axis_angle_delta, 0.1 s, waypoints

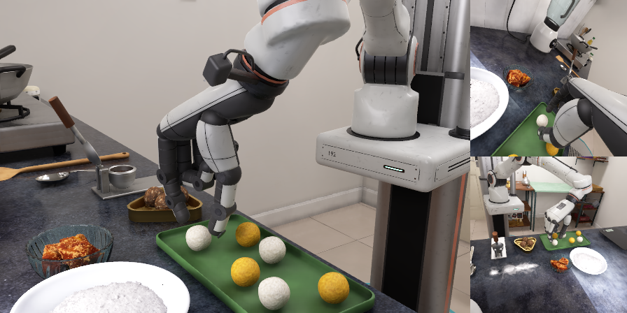R 751 145 55, 0 0 -100, 10 -99 0, 23, tips 21 36 177, 21 97 178, 9 62 105, -14 57 94, -31 56 85. Camera 1132 618 309, -66 -70 -28, -73 69 0

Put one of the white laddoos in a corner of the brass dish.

position: 0.2 0.1 -1.9; rotation: 0.17 -0.49 -0.86 0.3; gripper: 1.7; thumb: 0.0 0.5 0.0; index: 0.0 -0.4 0.0; middle: 0.0 0.0 0.0; ring: 0.0 -0.1 -0.1; little: 0.0 0.0 0.0
